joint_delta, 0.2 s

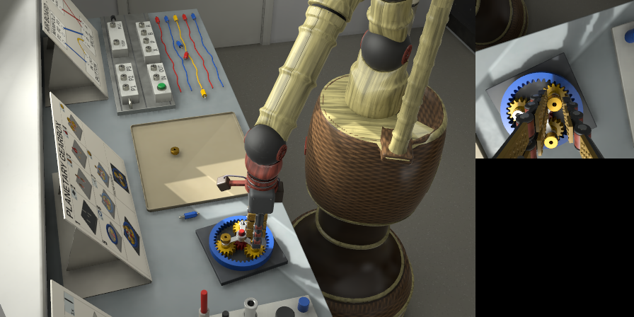R joints -62 15 36 85 0 43 -127, 304 512 78, 0 0 -100, -15 99 0, 22. Torso joints 138. Base. Camera 265 1357 1085, 8 -73 -67, -99 -14 4

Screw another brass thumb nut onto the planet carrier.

R501499500503503499787478 B500500500
